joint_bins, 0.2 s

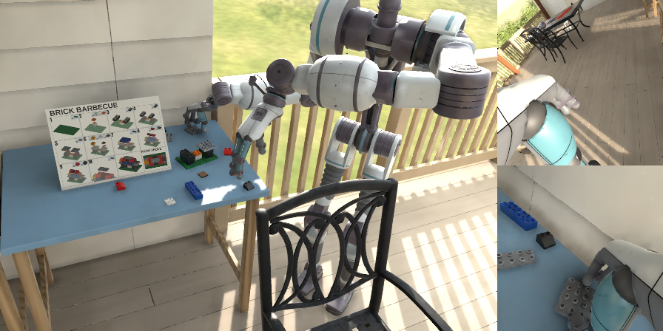R joints -22 13 48 116 0 -76 71, 170 -735 787, 14 -5 -99, -20 -98 2, 33, tips 24 22 138, 24 95 139, 9 54 92. L joints 107 18 -99 102 -123 80 -90, 682 -127 1127, 0 0 -100, -100 0 0, 119, tips 21 14 152, 30 -130 154, 6 -130 154. Torso joints 552. Base. Camera 1585 393 1803, -72 -42 -56, -54 84 7

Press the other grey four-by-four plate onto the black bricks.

128 128 128 128 128 128 128 38 128 129 125 128 126 125 128 128 126 128 128 128 128 128 128 128 255 128 128 128 128 128 128 128 128 128 128 128 128 128
